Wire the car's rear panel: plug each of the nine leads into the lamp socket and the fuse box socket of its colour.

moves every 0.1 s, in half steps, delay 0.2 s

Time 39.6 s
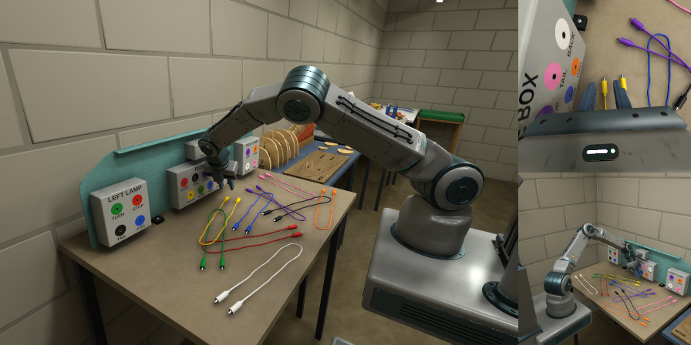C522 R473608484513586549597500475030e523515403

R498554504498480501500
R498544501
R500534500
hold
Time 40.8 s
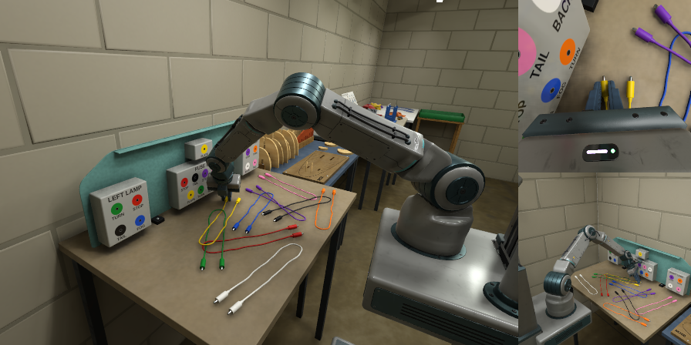C522 R473620485503586550600501494012e521519404

hold
hold
R493514498
R492510489
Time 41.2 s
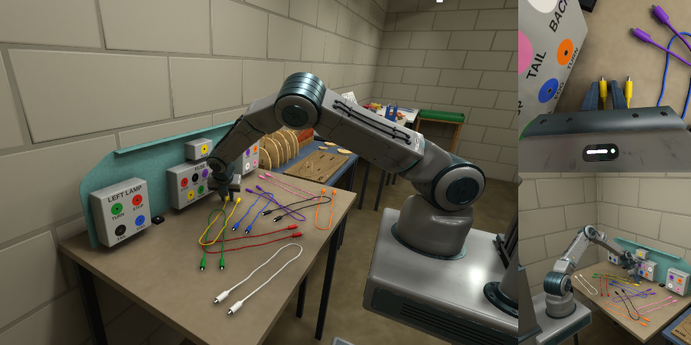C522 R474620484503586550600500493021e521519404

R492510486
R492512486
R492514486497498500478
hold
R492514486
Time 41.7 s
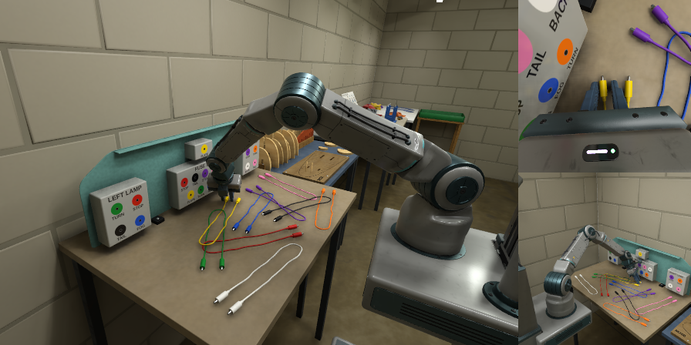C522 R474620484504586551600500493022e521519403

hold
hold
R499514496
hold
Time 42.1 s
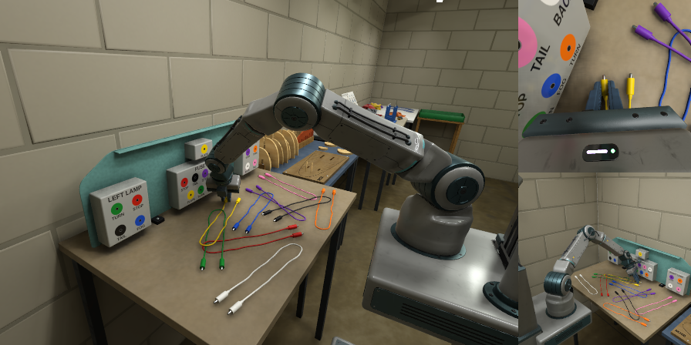C522 R472620483503586551600500494011e521519403

hold
R498488487497486500500
R496462475497472500500
R494440462497452500500
R494442452497440500500
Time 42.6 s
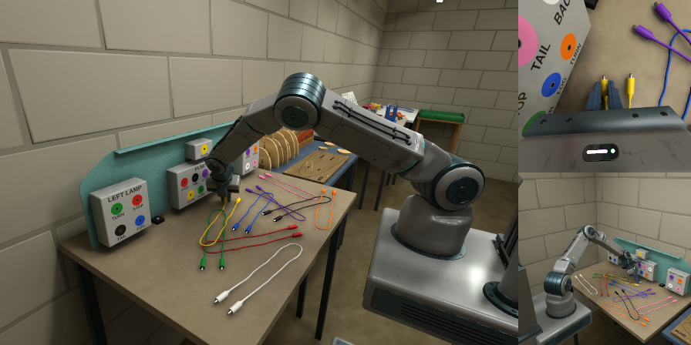C522 R472620482502586551600500497011e522518403

R488456444500432500500
R483470438500432500500
R480478433500430500500
R477484432497430500500
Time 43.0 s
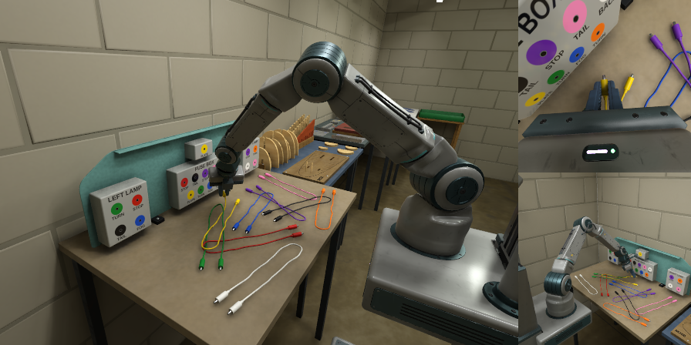C522 R471609473483587547594500535011e531502402

R463494433497432500500
R447504442498438501500
R438510471498456501500
R446512501
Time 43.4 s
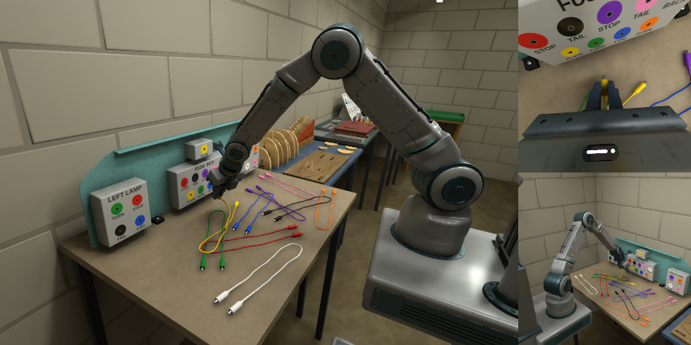C522 R465606460463587534567500574011e540492410

R467508512500494500500
R488506507
R500500500500500500500
hold
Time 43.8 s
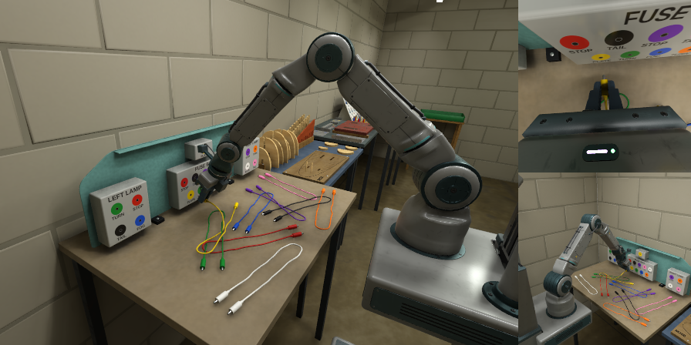C522 R455608458457587525551500586011e539496419

hold
R483494508
R469490516
R466492518
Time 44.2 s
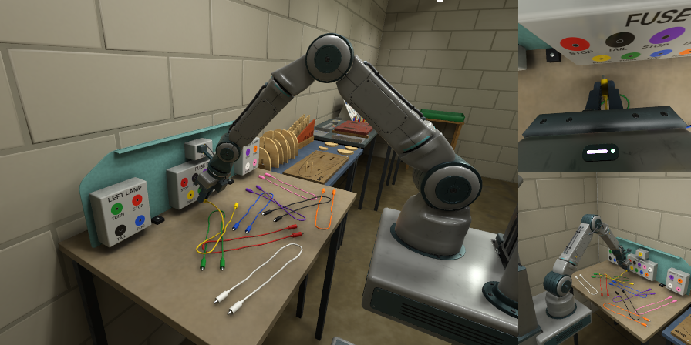C522 R455608458457587525551500586011e539496419

R475498514
R482498509501500502500
R483500510
R484500509501500502500
